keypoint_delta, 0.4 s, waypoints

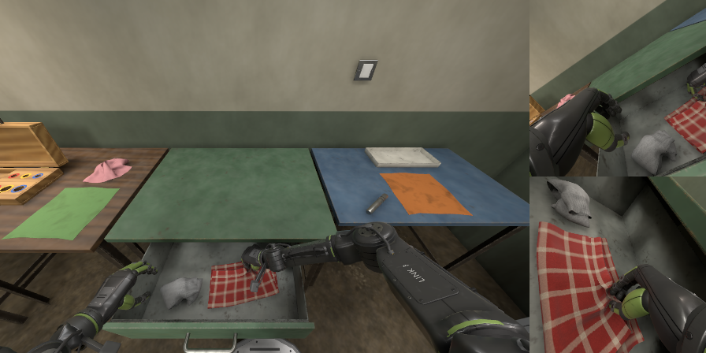R -53 767 308, 0 100 3, -83 -1 56, 8, tips 15 34 125, 24 57 126, 6 57 126, -10 40 66, -22 39 60. L -331 563 181, 15 90 40, 0 41 -91, 41, tips 15 -19 124, 21 -74 126, 4 -75 126, -12 -75 122, -28 -77 109. Base. Head 0 41. Camera 1412, 0 66 75, 100 0 0

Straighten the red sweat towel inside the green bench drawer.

R497500501494501506507501497t500508499i500490498m500491499r500500500l500499500 L500500500500498504500502495t500501500i500500500m500500500l500500500 B500500500 E503500
